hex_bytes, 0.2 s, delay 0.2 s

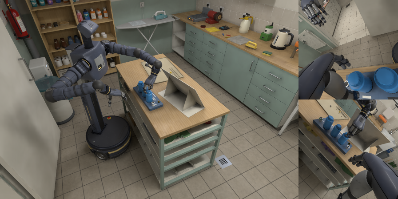R -276 838 1022, 0 100 0, 78 0 63, 96, tips 15 -12 123, 21 106 124, 4 106 125, -13 107 122, -28 104 102. L -52 924 1271, -3 100 1, 65 1 76, 69, tips 15 -5 125, 24 -88 126, 6 -89 126, -10 -41 64, -22 -40 58. Base. Camera 1930, -3 63 78, 100 5 0

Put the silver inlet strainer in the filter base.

80080080080080080000080080080080080080080080080080080080080080080084B8735CE8008008004A180080080080080080080080080080080D809800800800800800800
